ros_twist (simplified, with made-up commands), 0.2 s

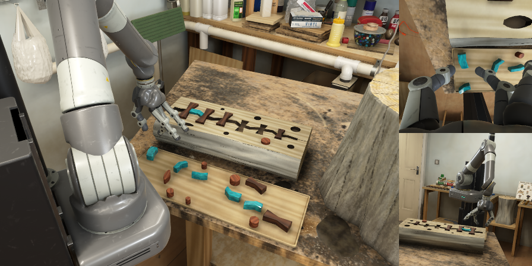R 341 434 126, 3 -4 -100, 51 -86 5, 45, tips 0 -35 176, 30 125 157, 0 33 178, -30 125 156. Base. Camera -34 -510 794, 43 70 -57, 85 -52 0

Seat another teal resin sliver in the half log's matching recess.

twist: {linear: {x: -0.048, y: -0.001, z: -0.166}, angular: {x: 0.01, y: 0.03, z: 0.33}}
gripper: {position: 0.045}
thumb: {thumb_x: 0.000, thumb_y: 0.000, thumb_z: 0.000}
index: {index_x: 0.000, index_y: 0.000, index_z: 0.000}
middle: {middle_x: 0.000, middle_y: 0.000, middle_z: 0.000}
ring: {ring_x: 0.000, ring_y: -0.006, ring_z: 0.006}
cmd_vel: {linear: {x: 0.000, y: 0.000}, angular: {z: 0.00}}
